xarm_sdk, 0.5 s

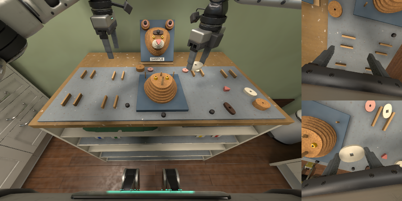R 491 -182 136, 0 -1 -100, 54 -84 1, 64. L 560 160 160, 0 0 -100, -100 0 0, 90. Base. Head 0 50. Camera 117 0 351, 64 0 -77, 0 -100 0
right.set_servo_cartesian([491.2, -182.4, 136.1, 179.6, 0.0, 32.6])
right.set_gripper_position(498)
left.set_servo_cartesian([560.0, 160.1, 160.5, 179.9, -0.1, -90.1])
left.set_gripper_position(693)
base.move(0.0, 0.0, 0.0)
head.move(0.1, 50.0)

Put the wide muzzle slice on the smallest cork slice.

right.set_servo_cartesian([433.0, -61.0, 151.7, 179.9, -0.2, 4.4])
right.set_gripper_position(422)
left.set_servo_cartesian([559.9, 160.4, 160.3, 179.9, -0.1, -90.0])
